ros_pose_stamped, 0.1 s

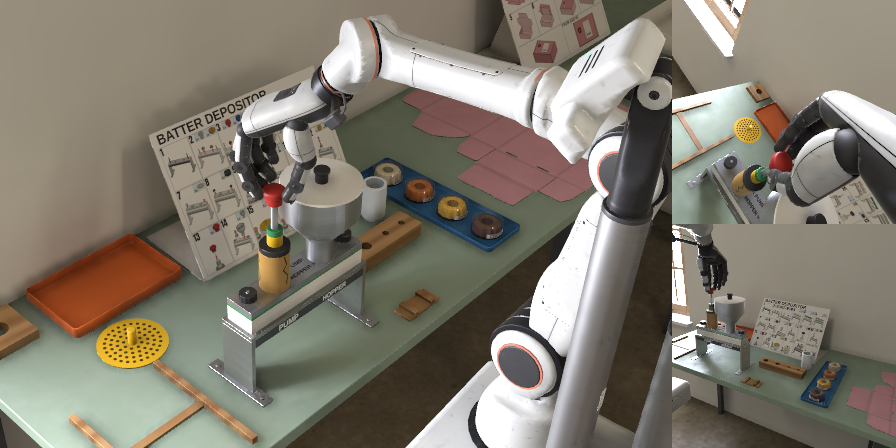R 517 53 371, 1 0 -100, 93 36 1, 27, tips 22 42 176, 30 90 178, 5 92 178, -18 85 173, -39 88 155. Base. Camera -334 1040 1276, 48 -65 -60, -79 -61 3
pose: {position: {x: 0.5170, y: 0.0531, z: 0.3709}, orientation: {x: 0.566, y: 0.824, z: 0.003, w: 0.004}}
gripper: {position: 0.0270}
thumb: {thumb_x: 0.0217, thumb_y: 0.0424, thumb_z: 0.1756}
index: {index_x: 0.0302, index_y: 0.0897, index_z: 0.1779}
middle: {middle_x: 0.0052, middle_y: 0.0917, middle_z: 0.1778}
ring: {ring_x: -0.0176, ring_y: 0.0854, ring_z: 0.1727}
little: {little_x: -0.0387, little_y: 0.0884, little_z: 0.1551}
base: {forward: 0.0000, left: 0.0000, turn_left: 0.000}

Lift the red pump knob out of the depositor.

pose: {position: {x: 0.5171, y: 0.0529, z: 0.4077}, orientation: {x: 0.566, y: 0.824, z: 0.001, w: 0.003}}
gripper: {position: 0.0117}
thumb: {thumb_x: 0.0237, thumb_y: 0.0644, thumb_z: 0.1691}
index: {index_x: 0.0291, index_y: 0.0762, index_z: 0.1738}
middle: {middle_x: 0.0060, middle_y: 0.0832, middle_z: 0.1749}
ring: {ring_x: -0.0176, ring_y: 0.0854, ring_z: 0.1728}
little: {little_x: -0.0386, little_y: 0.0883, little_z: 0.1552}
base: {forward: 0.0000, left: 0.0001, turn_left: 0.000}
